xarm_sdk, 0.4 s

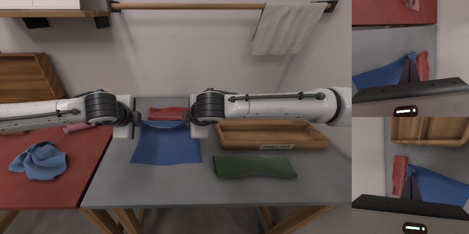R 590 -55 57, 68 8 -73, -73 0 -69, 2. L 588 144 55, 68 -7 -73, 73 0 68, 2. Base. Camera 157 0 412, 80 0 -60, 0 -100 0
right.set_servo_cartesian([590.5, -55.0, 57.0, -136.7, 3.1, -86.7])
right.set_gripper_position(13)
left.set_servo_cartesian([588.1, 143.7, 55.4, 136.8, 2.9, 87.5])
left.set_gripper_position(13)
base.move(0.0, 0.0, 0.0)

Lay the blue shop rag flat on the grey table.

right.set_servo_cartesian([572.9, -55.4, 36.3, -133.7, 3.0, -86.6])
right.set_gripper_position(20)
left.set_servo_cartesian([571.6, 143.7, 34.9, 133.9, 2.8, 87.4])
left.set_gripper_position(19)
base.move(0.1, 0.0, 0.0)
